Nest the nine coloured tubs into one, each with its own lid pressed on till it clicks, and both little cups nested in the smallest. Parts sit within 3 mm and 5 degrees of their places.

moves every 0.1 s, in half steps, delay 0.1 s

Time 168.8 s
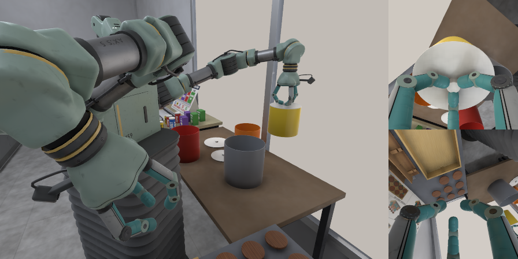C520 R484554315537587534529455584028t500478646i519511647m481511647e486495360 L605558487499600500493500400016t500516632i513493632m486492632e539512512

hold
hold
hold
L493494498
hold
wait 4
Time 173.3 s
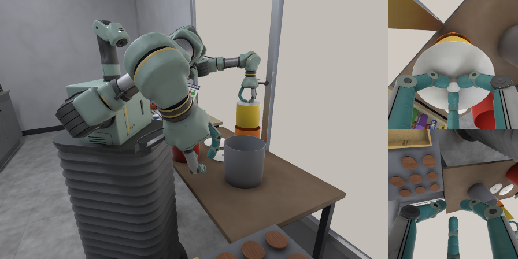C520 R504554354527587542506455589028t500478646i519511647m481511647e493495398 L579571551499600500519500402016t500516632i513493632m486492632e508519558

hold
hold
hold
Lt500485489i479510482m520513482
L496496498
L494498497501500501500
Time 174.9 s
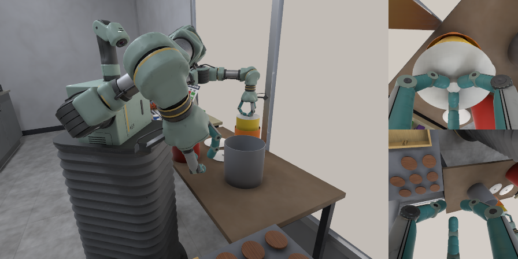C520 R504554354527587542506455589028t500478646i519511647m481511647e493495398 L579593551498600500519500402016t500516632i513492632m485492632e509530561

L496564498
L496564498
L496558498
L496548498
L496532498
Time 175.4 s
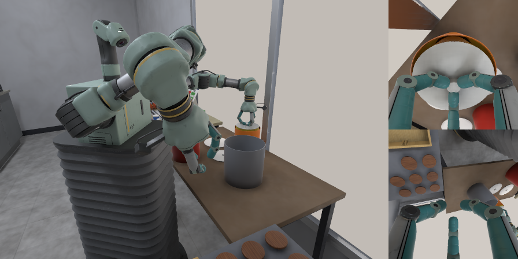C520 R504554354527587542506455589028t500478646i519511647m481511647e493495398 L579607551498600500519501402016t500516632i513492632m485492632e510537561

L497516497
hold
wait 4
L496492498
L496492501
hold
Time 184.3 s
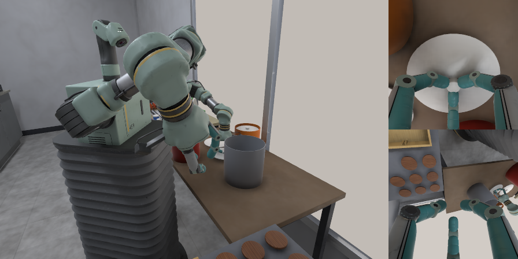C520 R504554354527587542506455589028t500478646i519511647m481511647e494495398 L541636530500600500519500402016t500516632i514492632m486492632e495548575

L497362497e485446516
L496362498500502500500t500488493i484509488m517510487
L500382500500514500500t500487491i482510485m519511484
L501410501501526501500t500485490i481511483m520512482
L508434503501538501500t500484489i480512482m521513481
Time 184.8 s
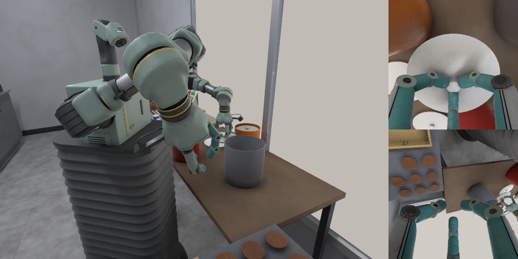C520 R503554354527587542506455589028t500478646i519511647m481511647e493495398 L541610530500600500513500401016t500516632i514492632m486492632e491539579

L514448506501544501500t500488492i484509486m517511486
L521456511500548500500t500489493i485508488m515510488
L524462514500548500500
L529466517500548500500
L532470517500548500500
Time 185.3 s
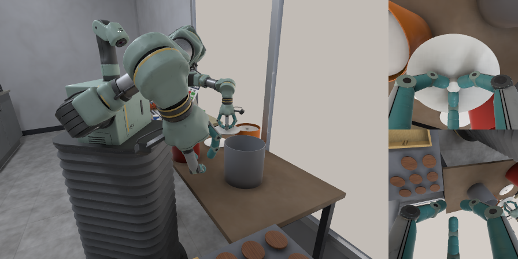C520 R504554354527587542506455589028t500478646i519511647m481511647e493495398 L545601532500600500480500402016t500516632i514492632m486492633e492535578

L533472518500548500500
L533472518500548500500
L530474518501544499500
L528476515501540499500
L519482512501532499500
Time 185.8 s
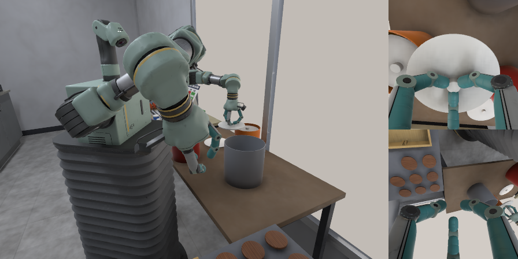C520 R504554354527587542506455589028t500478646i519511647m481511647e493495398 L553596536499600500448500414016t500516632i514492632m486492633e494532576

L512486508500522500500
L506490503500512500500
hold
hold
hold
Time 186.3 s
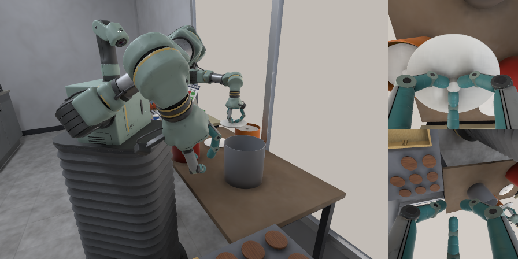C520 R504554354527587542506455589028t500478646i519511647m481511647e493495398 L555595537499600500440500420016t500516632i514492632m486492633e495531575

L517504509
L539512521
L569524539
L587530550
L593532553503500500500
L586528548t500488492i484510485m517512485
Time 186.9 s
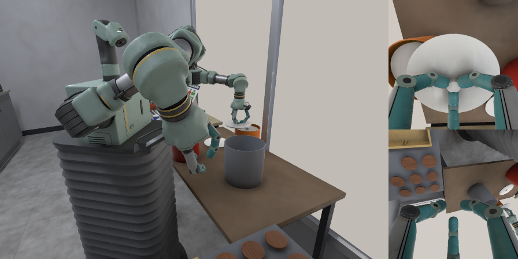C520 R504554354527587542506455589028t500478646i519511647m481511647e493495398 L567599544499600500440499420016t500516632i514492632m486492633e503533568

L567520536t500486491i482511483m519513483
L546512526t500485489i480512481m521514481
L524504514
Lt500488492i484510486m517511486
Lt500489494i486509488m515510488
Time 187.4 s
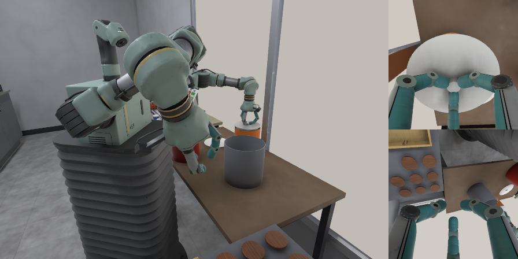C520 R504554354527587542506455589028t500478646i519511647m481511647e493495398 L579604551499600501440500420016t500516632i514492632m486493632e510535561

hold
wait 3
L496496498
hold
hold
L496498498499500501500
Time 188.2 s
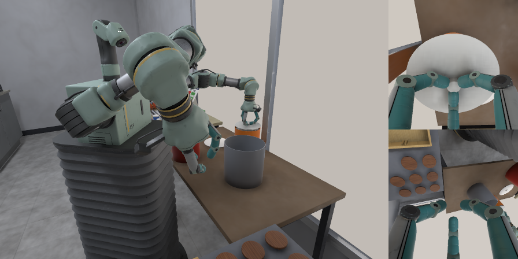C520 R503554354527587542506455589028t500478646i519511647m481511647e493495398 L579604551499600501440500420016t500517632i514492632m486493633e510535561

L496502498497500503500
L494508497
L496512498
L496514498
L496514498
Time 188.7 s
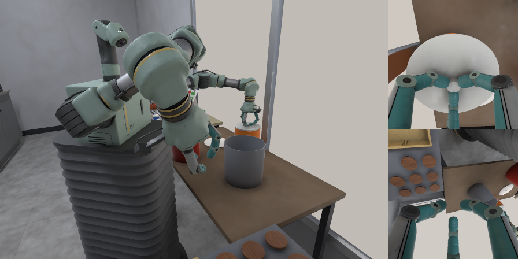C520 R504554354527587542506455589028t500478646i519511647m481511647e493495398 L579606551498600500440498420016t500517632i514492632m486493633e510536561

L496512498
L496514498t500488493i485510487m516512487
L496518498500500500500t500487492i483511485m518513485
L496522498t500485491i481512483m520514483
Lt500485490i480512482m520514482
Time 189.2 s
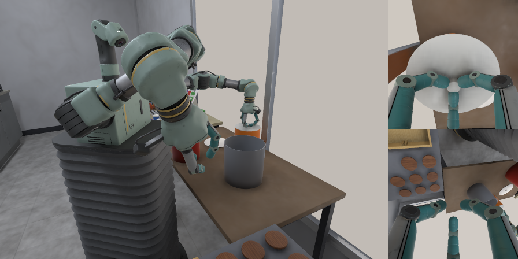C520 R503554354527586542506455589028t500478646i519511647m481511647e494495398 L579607551499600499440499420016t500516632i514492632m486492632e510537560

Lt500484489m522512482
L496520498
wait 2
L496504498
L494486500
L493464498
L489440494
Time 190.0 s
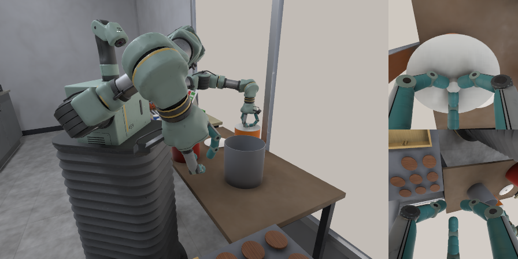C520 R504555354527587542506455589028t500478646i519511647m481511647e493496398 L579607551498600500440498420016t500516632i514492632m486492632e510536561

L478420488t500486490i481510484m520511483
L467416482t500484488i479511481m521513480
L458416479
L460420477
L460424477
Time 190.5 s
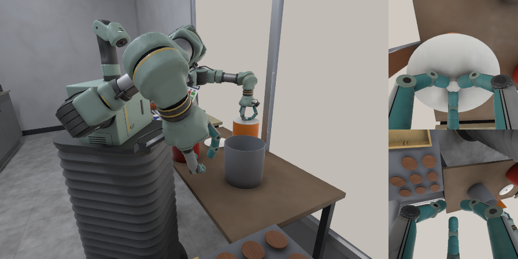C520 R503554354527586542506455589028t500478646i519511647m481511647e493495398 L574593548498600500440499420015t500516632i514493632m487492633e505528566

L461428479
L460428477
L460426477
L458426476
L458428476
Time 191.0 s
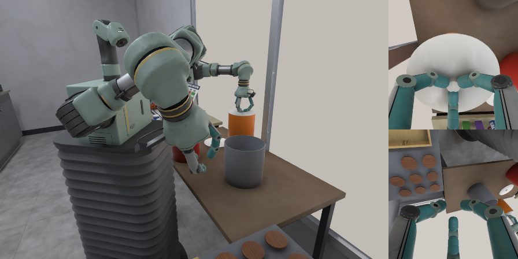C520 R504554354527587542506455589028t500478646i519511647m481511647e493495398 L566579544498600500440499420015t500516632i514493632m487492633e500522569

L460430477
L461432479
L461432479
L463434480
L467442482
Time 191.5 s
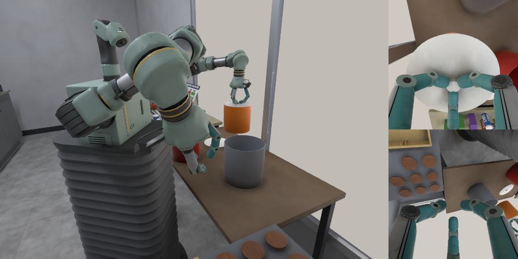C520 R504554354527587542506455589028t500478646i519511647m481511647e493495398 L558565540498600500440499420015t500516632i514493632m487492633e496516571

L474452483
L482468489
L490480493
hold
hold
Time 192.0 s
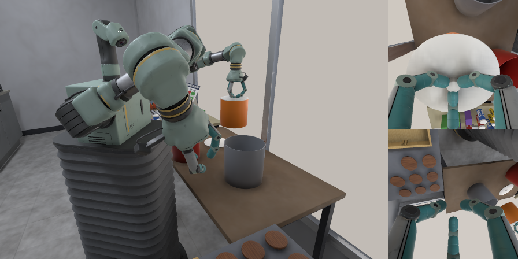C520 R504554354527587542506455589028t500478646i519511647m481511647e493495398 L555559538498600500440499420015t500516632i514493632m487492633e495514571

hold
hold
hold
B500500502
B500499504
B500498506
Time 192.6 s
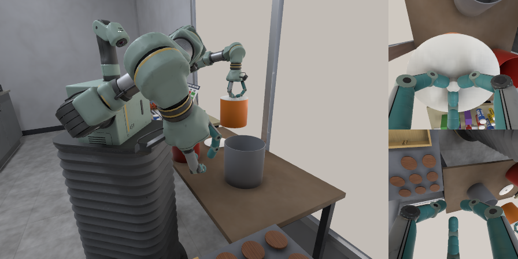C520 R504554354527587542506455589028t500478646i519511647m481511647e494495398 L554559538498600500440498420015t500516632i514493632m487492633e494514571

B500497508
B499497510
B499496512
B500496514
B500495516
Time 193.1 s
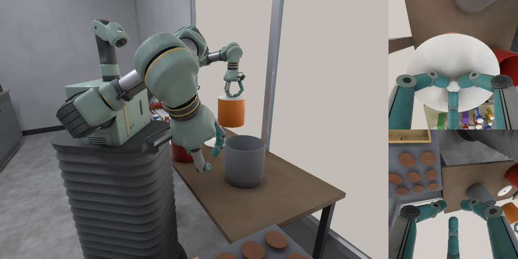C520 R507554356525587543502455589028t500478646i519511647m481511647e495495399 L550559542498600499444498417015t500516632i514493632m487492633e489514572

Li478510481m521514480 B499495518
B499494520
B500493521
B500493522
B499493523
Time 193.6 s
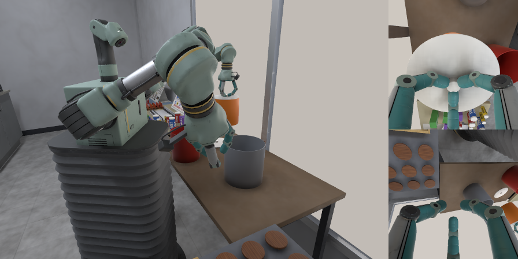C520 R513554360522587545496455589028t500478646i519511647m481511647e498495402 L543559548498600499450498414015t500516632i514492632m486492633e479514574

B499493524
B500492524
B500492525
B499492525
B499493525
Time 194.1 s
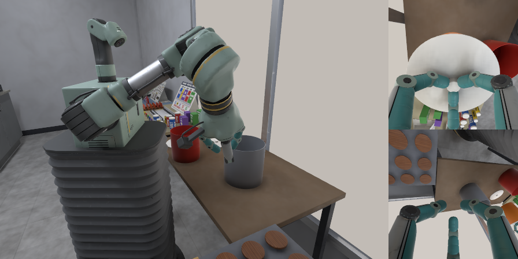C520 R520554365518587547488455588028t500478646i519511647m481511647e501495406 L533559555498600499458498409015t500516632i514492632m486492633e467514575

B499493524
B500493524
B500493523
B500493522
B499493521
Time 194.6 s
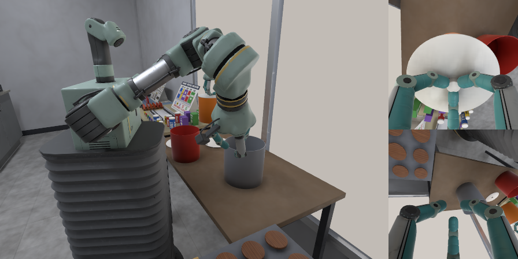C520 R526554371514587548480455587028t500478646i519511647m481511647e504495410 L523559561498600499465498406015t500516632i514492632m486492633e456514576

B499494520
B499494518
B500495516
B500495515
B500496513
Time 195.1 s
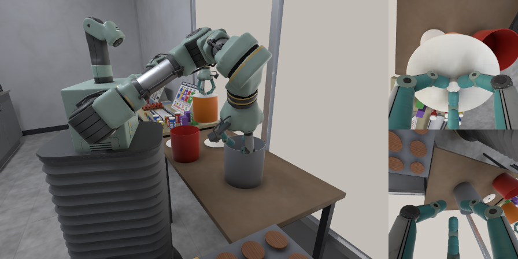C520 R530554375511587549475455586028t500478646i519511647m481511647e506495413 L514559565498600499472498404015t500516632i514492632m486492633e447514575

B499497511
B500498508
B500498506
hold
hold
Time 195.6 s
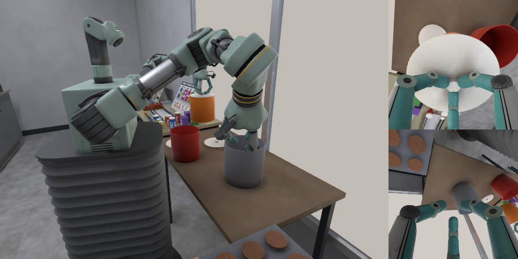C520 R532554377510587549473455585028t500478646i519511647m481511647e506495414 L511559566498600499474498403015t500516632i514492632m486492633e443514575

hold
hold
hold
hold
L488492484
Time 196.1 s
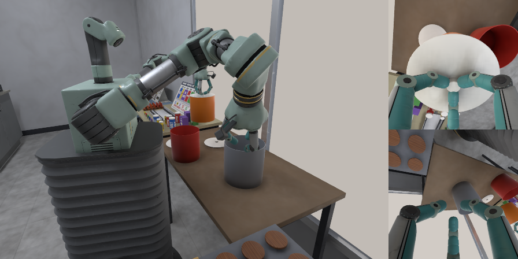C520 R532554377510587549473455585028t500478646i519511647m481511647e506495414 L511559566498600499474498403015t500516632i514492632m486492633e443514575

L477494472
L459496450
L444496434
L432498418
L427498410501500501500
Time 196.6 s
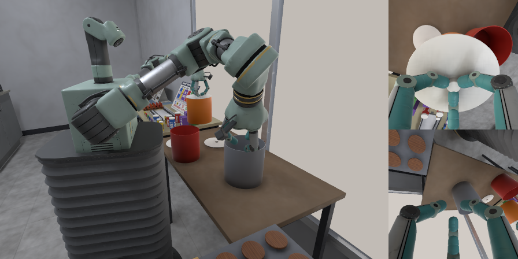C520 R532554377510587549473455585028t500478646i519511647m481511647e506495414 L505559558498600499474499403015t500516632i513492632m486493633e439515576

L423498405
L423498405
L427500412
L436500423
L451498442
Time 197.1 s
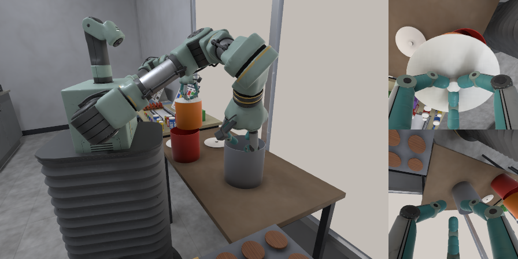C520 R532554377510587549473455585028t500478646i519511647m481511647e506495414 L488561538498600500474500403015t500516632i513492632m486493633e434518578

L468496459
L481494477
hold
Li480511482m522513479
hold
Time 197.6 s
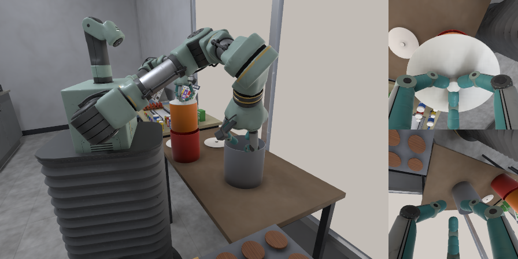C520 R532554377510587549473455585028t500478646i519511647m481511647e506495414 L484561533498600500474499403015t500516632i513492632m486493633e434518578

L497494497
hold
L497496497
L497500497503500500500
L497508497
L497518497
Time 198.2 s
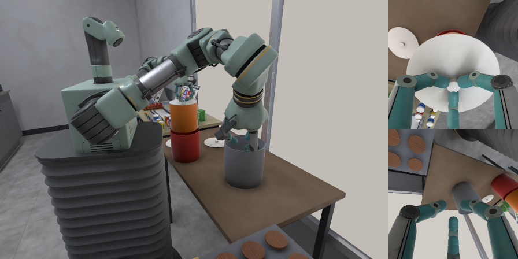C520 R532554377510587549473455585028t500478646i519511647m481511647e506495414 L484562533498600500474500403015t500516632i514492632m486492633e434518579

L497528497
L497532497
L497536497
L499536496
L497536497
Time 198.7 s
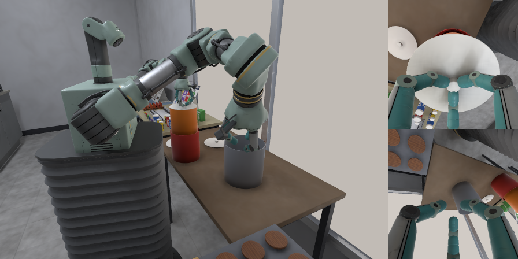C520 R532554377510587549473455585028t500478646i519511647m481511647e506495414 L484569533497600501474500403015t500516632i514492632m486492633e434522579

L497536497
L499536499
L497536497
L497536497
L497536497
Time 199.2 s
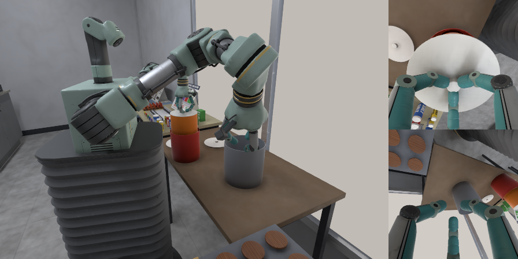C520 R532554377510587549473455585028t500478646i519511647m481511647e506495414 L484578533497600501474500403015t500516632i514492632m486492633e434526580

L497536497
L497536497
L497536497
L497536497
L499536499
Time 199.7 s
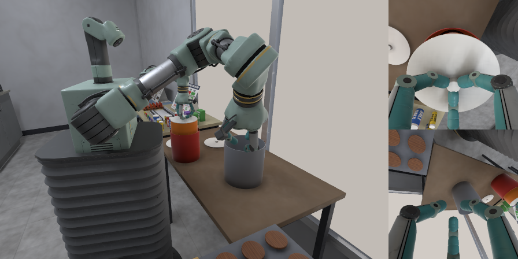C520 R532554377510587549473455585028t500478646i519511647m481511647e506495414 L484587533497600501474500403015t500516632i514492632m486492633e434530581

L497536497
L497536497
L497536497
L497536497
L497536497
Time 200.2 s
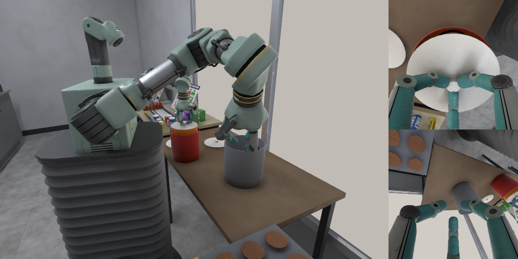C520 R532554377510587549473455585028t500478646i519511647m481511647e506495414 L484596533497600501474500403015t500516632i514492632m486492633e434533581

L497534497
L497532497e507508499
L499522499e509506497
L499510499e503500500
Le504498499
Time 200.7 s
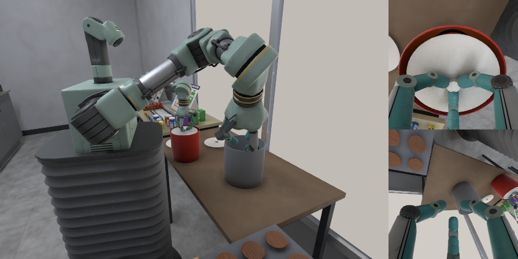C520 R532554377510587549473455585028t500478646i519511647m481511647e506495414 L484604533497600501474500403015t500516632i514492632m486492633e435536581

hold
hold
hold
hold
hold
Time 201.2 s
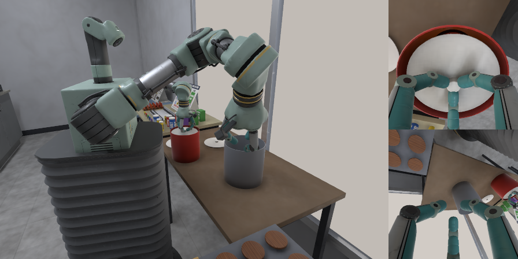C520 R532554377510587549473455585028t500478646i519511647m481511647e506495414 L484605534498600501474500403015t500516632i514492632m486492633e435535581

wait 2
L499494496
L500496497499500499500
L500500497
L500504497
hold
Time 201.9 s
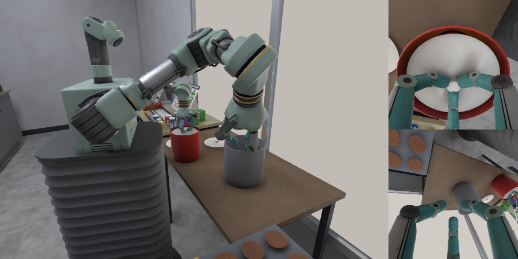C520 R532554377510587549473455585028t500478646i519511647m481511647e506495414 L484606533498600500474500403015t500516632i514492632m486492633e435536581

L497502497t500488492i484508487m517511484
L497502497t500496498i494503497m507504496
Lt500501500i501500500m499500500
Lt500502500i502499500m498499500
Lt500504500i503498500m497498500
Lt500505500i504498500m497498500
Li504497500m495497500
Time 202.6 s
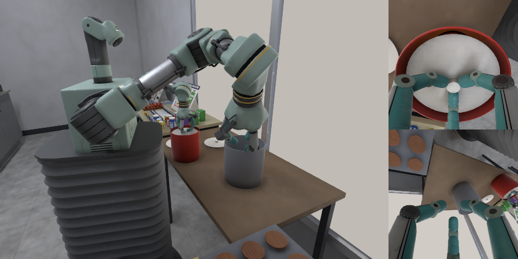C520 R532554377510587549473455585028t500478646i519511647m481511647e506495414 L484606533498600500474500403021t500519632i516491632m484491633e435536581

Lt500502500
Li503498501
Li503498501m497498500
hold
L499496499
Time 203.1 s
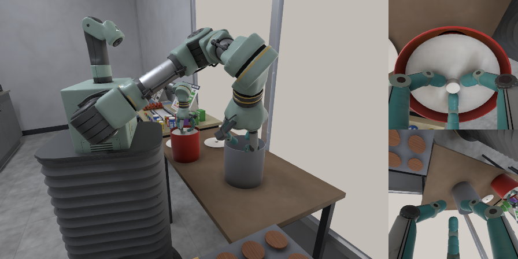C520 R532554377510587549473455585028t500478646i519511647m481511647e506495414 L484606533498600500474500403029t500522632i519489632m480488632e435536581

L499494499m501501500
Lt500499500i501500501m501500500
Lt500497499i497502499m504502499
Lt500495498i493504497m505503497
Lt500501500i499500500m499500500
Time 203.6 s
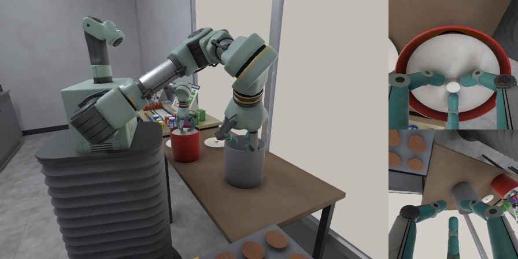C520 R532554377510587549473455585028t500478646i519511647m481511647e506495414 L484606533498600500474500403025t500520632i518490632m482489631e435536581

Li501499501m499500501
hold
L499482499t500501501
L499460499
L507436505500496500500
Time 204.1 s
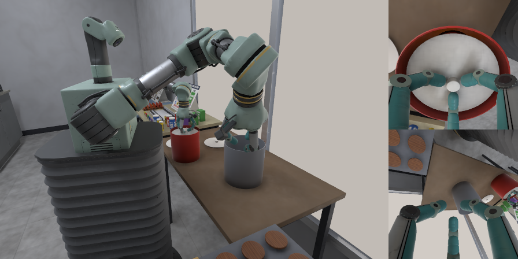C520 R532554377510587549473455585028t500478646i519511647m481511647e506495414 L484604533498600500474500403028t500522633i519489633m481489632e435535581

L519426515500492500500
L538438533501486499500t500501500i501500500m499499500
L558466550501484499500
L574498568500480500500
L588522580500478500500
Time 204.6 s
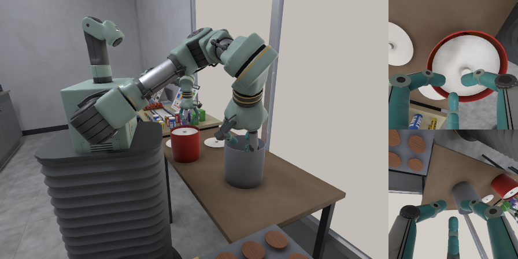C520 R532554377510587549473455585028t500478646i519511647m481511647e506495414 L493594541499600500483500401029t500523633i520489633m480488632e436532581

L593536586501478499500
L596544586501478499500
L590554583503478497500
L584570575503476497500e563518480
L575586569503476497500e566528477
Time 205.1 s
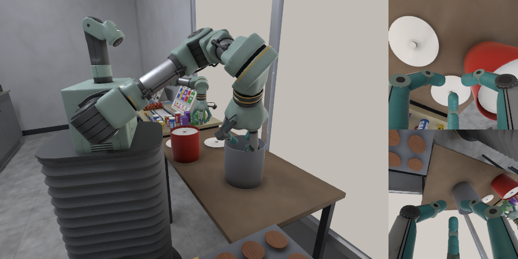C520 R532554377510587549473455585028t500478646i519511647m481511647e506495414 L513604559498600500500500400030t500523633i520489633m480488632e446535578

L570598563501476499500e569542474
L566604559501476499500e569556469
L564606558502478496500e573560465
L562604555503478497500e577568456
L556596552503480497500e577566450
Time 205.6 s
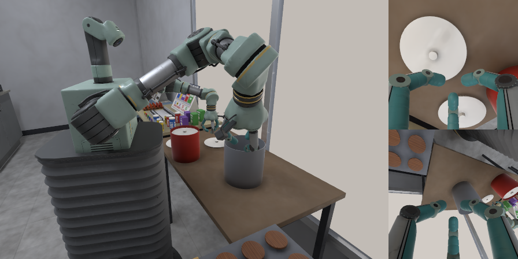C520 R532554377510587549473455585028t500478646i519511647m481511647e506495414 L527626572499600500517500401030t500523633i520489633m480488633e460545572

L547580541503482497500
L534558531502488496500
L521534516500492497500
L510516507
L501504501501498499500
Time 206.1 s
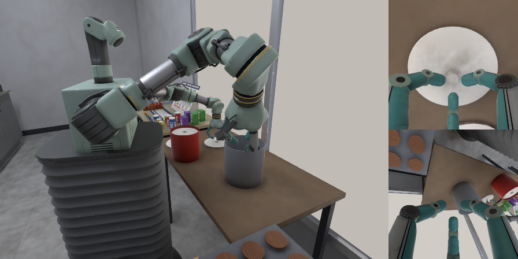C520 R532554377510587549473455585028t500478646i519511647m481511647e506495414 L534639579499600500526500403030t500523633i520489633m480488633e470554564

hold
L497496497
hold
hold
L499500496
L499504496
